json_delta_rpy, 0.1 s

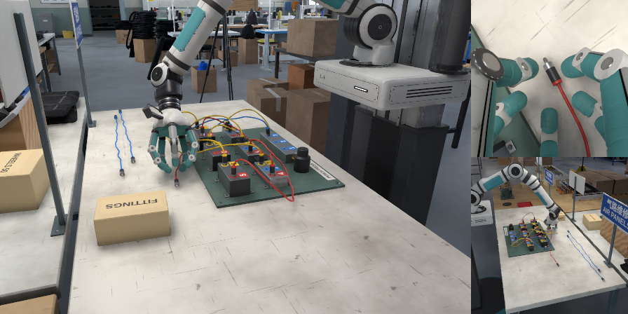R 645 37 47, 8 63 -77, -10 -76 -64, 45, tips 0 -30 147, 29 -10 147, 18 25 147, -18 25 147, -29 -10 147. Base. Camera 791 914 437, -31 -87 -39, -94 34 0

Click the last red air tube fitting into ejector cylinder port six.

{"arm": {"position": {"x": -0.2, "y": 1.3, "z": -6.5}, "grip": 0.23, "thumb": {"thumb_x": 0.0, "thumb_y": 3.4, "thumb_z": 0.0}, "index": {"index_x": -2.6, "index_y": 0.8, "index_z": 0.1}, "middle": {"middle_x": -1.7, "middle_y": -2.4, "middle_z": 0.1}, "ring": {"ring_x": 1.8, "ring_y": -2.4, "ring_z": 0.1}, "little": {"little_x": 3.6, "little_y": 0.9, "little_z": 0.1}}}
